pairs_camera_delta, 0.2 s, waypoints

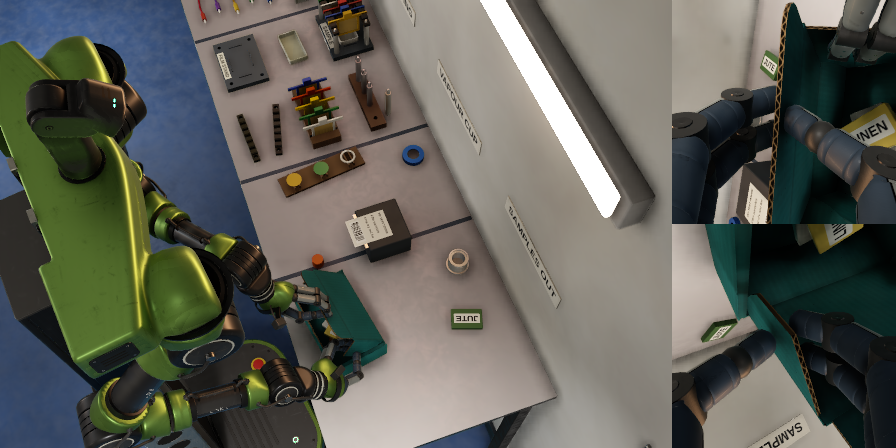R 35 288 1800, 45 -38 81, -67 -74 2, 10, tips 0 -14 144, 12 12 146, -12 15 146. L -27 191 1754, 87 29 39, -48 63 61, 0, tips 0 7 144, 12 -8 146, -12 -5 145. Base. Camera 2707, -5 -46 -88

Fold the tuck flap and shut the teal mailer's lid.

R: position x=-5 y=+0 z=-5 rotation rx=-0.1 ry=-0.1 rz=-0.1 grip=+13 thumb thumb_x=+0 thumb_y=-8 thumb_z=+1 index index_x=+0 index_y=+8 index_z=+0 middle middle_x=+0 middle_y=+5 middle_z=+0 | L: position x=-1 y=+0 z=+0 rotation rx=+0.1 ry=+0.0 rz=+0.0 thumb thumb_x=+0 thumb_y=-21 thumb_z=-12 index index_x=+0 index_y=+20 index_z=-11 middle middle_x=+0 middle_y=+17 middle_z=-9 | base forward=+1 left=+0 turn_left=+0.0
